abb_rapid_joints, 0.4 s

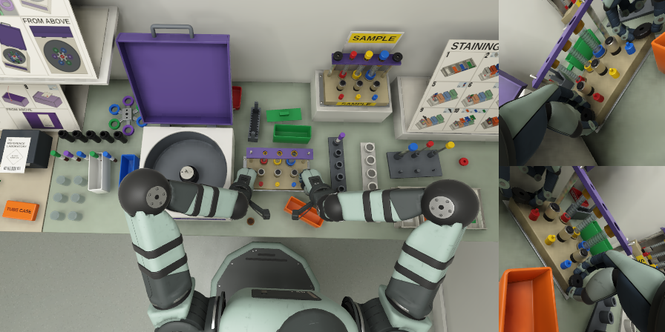R joints 127 16 43 132 42 31 1, 425 -84 43, 0 1 -100, 97 23 0, 23, tips 13 20 105, 20 54 106, 5 56 106, -8 34 55. L joints 127 16 42 134 43 32 4, 421 88 44, 0 -2 -100, -98 19 0, 23, tips 13 -20 105, 20 -54 106, 5 -56 106, -8 -34 55. Torso joints 666. Base. Camera 228 81 1036, 25 1 -97, 4 -100 0
T_ROB_R: MoveAbsJ [126.6,16.1,42.7,132.3,42.0,31.2,0.6], vmax, fine, tool0;
T_ROB_R: g_MoveTo 22.6;
T_ROB_R: Set_thumb [12.5,19.6,104.6];
T_ROB_R: Set_index [19.9,54.0,105.7];
T_ROB_R: Set_middle [5.1,55.6,105.7];
T_ROB_R: Set_ring [-8.2,34.1,55.2];
T_ROB_L: MoveAbsJ [127.2,15.8,42.3,133.5,43.0,31.8,4.1], vmax, fine, tool0;
T_ROB_L: g_MoveTo 22.6;
T_ROB_L: Set_thumb [12.8,-19.6,105.1];
T_ROB_L: Set_index [20.3,-53.9,105.6];
T_ROB_L: Set_middle [5.2,-55.7,106.2];
T_ROB_L: Set_ring [-8.3,-33.9,55.4];
Set_torso [666.1];
Set_base [0.0,0.0,0.0];

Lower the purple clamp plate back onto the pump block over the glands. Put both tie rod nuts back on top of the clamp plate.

T_ROB_R: MoveAbsJ [126.9,16.2,42.8,132.4,42.1,31.0,0.7], vmax, fine, tool0;
T_ROB_R: g_MoveTo 5.4;
T_ROB_R: Set_thumb [13.7,35.9,100.8];
T_ROB_R: Set_index [18.9,48.3,103.5];
T_ROB_R: Set_middle [5.1,50.0,103.1];
T_ROB_R: Set_ring [-8.2,34.1,52.2];
T_ROB_L: MoveAbsJ [127.5,15.8,42.4,133.6,43.0,31.6,4.2], vmax, fine, tool0;
T_ROB_L: g_MoveTo 5.6;
T_ROB_L: Set_thumb [13.5,-32.6,101.9];
T_ROB_L: Set_index [19.3,-50.2,104.7];
T_ROB_L: Set_middle [5.2,-49.6,103.8];
T_ROB_L: Set_ring [-8.2,-33.9,52.5];
